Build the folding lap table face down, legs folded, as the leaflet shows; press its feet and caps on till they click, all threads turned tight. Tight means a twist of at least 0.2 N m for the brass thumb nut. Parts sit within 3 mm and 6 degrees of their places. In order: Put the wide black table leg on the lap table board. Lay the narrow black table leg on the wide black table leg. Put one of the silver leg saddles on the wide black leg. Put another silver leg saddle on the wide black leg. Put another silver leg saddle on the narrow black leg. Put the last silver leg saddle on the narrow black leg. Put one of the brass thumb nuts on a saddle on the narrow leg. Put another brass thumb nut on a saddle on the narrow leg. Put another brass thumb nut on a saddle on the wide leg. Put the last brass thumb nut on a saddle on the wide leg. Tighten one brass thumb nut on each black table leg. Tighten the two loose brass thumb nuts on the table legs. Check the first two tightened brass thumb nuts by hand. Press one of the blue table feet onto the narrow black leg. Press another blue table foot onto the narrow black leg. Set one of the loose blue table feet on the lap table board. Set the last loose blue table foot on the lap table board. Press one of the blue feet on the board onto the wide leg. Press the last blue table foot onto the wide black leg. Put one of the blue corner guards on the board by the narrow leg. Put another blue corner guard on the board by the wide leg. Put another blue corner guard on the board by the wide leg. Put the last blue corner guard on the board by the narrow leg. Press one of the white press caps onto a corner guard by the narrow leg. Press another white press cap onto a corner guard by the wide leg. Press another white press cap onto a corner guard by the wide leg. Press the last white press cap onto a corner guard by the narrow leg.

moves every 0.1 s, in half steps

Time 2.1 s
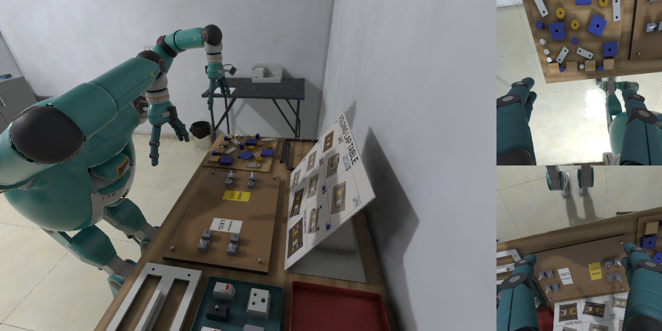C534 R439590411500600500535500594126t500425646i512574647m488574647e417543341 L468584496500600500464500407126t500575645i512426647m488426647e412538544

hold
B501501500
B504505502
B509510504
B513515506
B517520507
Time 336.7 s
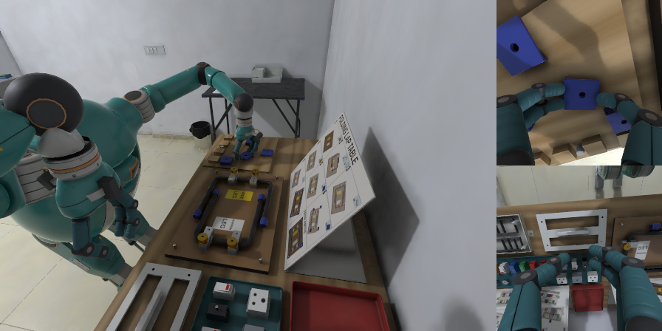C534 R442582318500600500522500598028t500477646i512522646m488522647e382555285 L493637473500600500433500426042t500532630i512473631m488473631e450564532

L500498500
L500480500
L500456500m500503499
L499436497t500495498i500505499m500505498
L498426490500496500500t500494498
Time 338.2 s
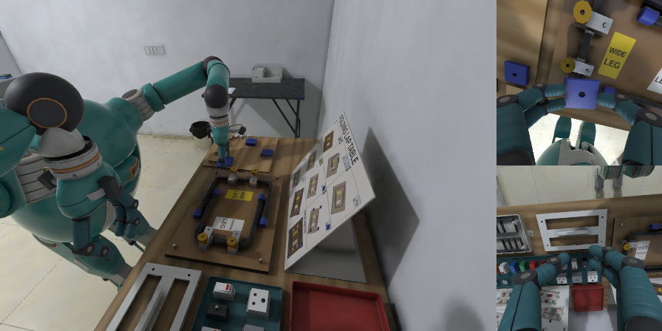C534 R442582318500600500522500598028t500477646i512522646m488522647e382555285 L473617427501600500508500400040t500531630i512474631m488474631e465554504

L456500399499446502500e524484405
L458500399500448500500e517484400
L458498399498448499500
L456500399498446499500
L456500399498446499500
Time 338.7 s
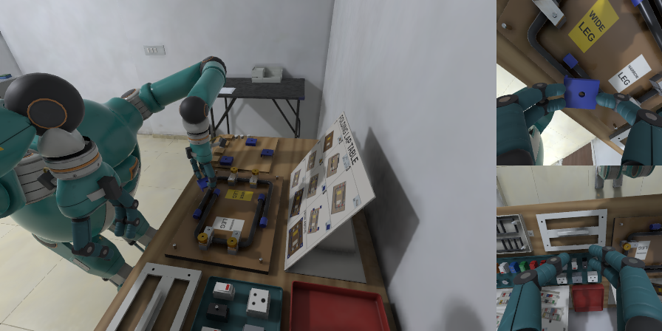C534 R442582318500600500522500598028t500477646i512522646m488522647e382555285 L462617400501600501555500416040t500531630i512474631m488474631e469550477

L456500399498448499500
L456500399499448502500
L456500399499448502500e471488395
L458500399498448499500
L457500401498448499500
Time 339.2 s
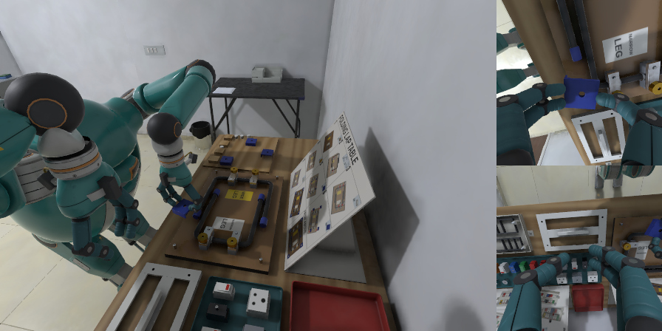C534 R442582318500600500522500598028t500477646i512522646m488522647e382555285 L450617373500600501588500452040t500531630i512474631m488474631e462547448

L460514409498454499500
L465530422498460499500
L478546448498472499500
L490556473498486499500
L498554490
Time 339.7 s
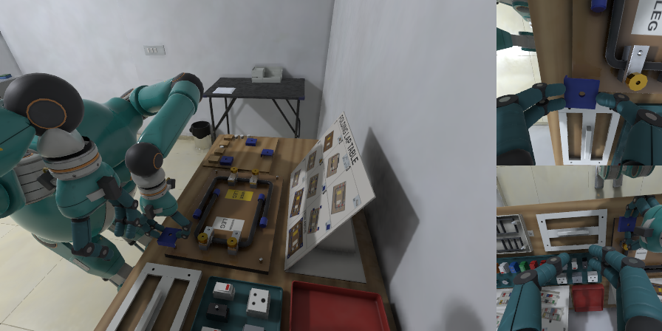C534 R442582318500600500522500598028t500477646i512522646m488522647e382555285 L443628358501600500597500477040t500531630i512474631m488474631e455553430

L499542497
L500524500500500500500
hold
hold
hold
L504506500500498500500
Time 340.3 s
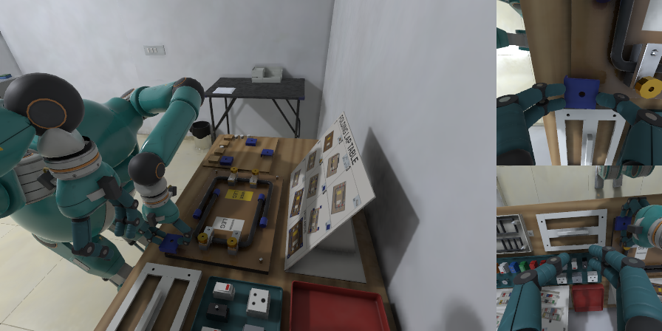C534 R442582318500600500522500598028t500477646i512522646m488522647e382555285 L443632358500600500597500477040t500531630i512474631m488474631e455556429

L506514501499496502500
L504516500
L502512501
L500506500
hold
